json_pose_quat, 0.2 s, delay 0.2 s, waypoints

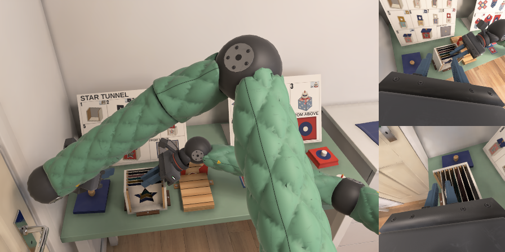R 795 415 937, 7 84 -54, 100 -9 -3, 18. L 747 536 1068, 67 -48 -56, -58 -81 0, 48. Base. Camera 68 445 1719, 77 -19 -61, -24 -97 0
{"right": {"position": [0.795, 0.415, 0.937], "rotation": [0.331, -0.653, -0.586, -0.347], "gripper": 0.018}, "left": {"position": [0.747, 0.536, 1.068], "rotation": [0.144, 0.841, -0.269, 0.447], "gripper": 0.048}, "base": [0.000, 0.000, 0.000]}

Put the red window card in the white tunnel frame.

{"right": {"position": [0.813, 0.362, 0.962], "rotation": [0.329, -0.653, -0.587, -0.347]}, "left": {"rotation": [0.141, 0.839, -0.269, 0.451]}, "base": [-0.001, 0.000, 0.000]}
